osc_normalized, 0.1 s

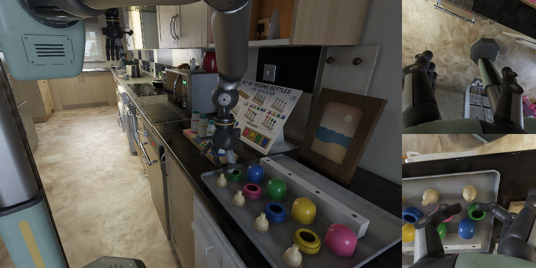R 407 -382 976, 0 0 -100, 27 96 0, 24, tips 0 -22 129, 23 103 129, 0 20 131, -23 103 129. L 364 318 1300, 0 1 -100, 0 -100 -1, 126, tips 0 76 145, 23 -74 147, 0 -74 147, -23 -74 147. Base. Camera -18 -794 1331, 59 72 -37, 77 -63 0

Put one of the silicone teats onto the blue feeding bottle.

[0.003, 0.003, 0.001, 0.000, 0.000, 0.000, 0.63, 0.000, 0.000, 0.000, 0.000, 0.000, 0.000, 0.000, 0.000, 0.000, 0.000, 0.000, 0.000, 0.000, 0.000, 0.000, 0.000, 0.000, 0.000, -1.00, 0.000, 0.000, 0.000, 0.000, 0.000, 0.000, 0.000, 0.000, 0.000, 0.000, 0.000, 0.000, 0.000, 0.000, 0.000]
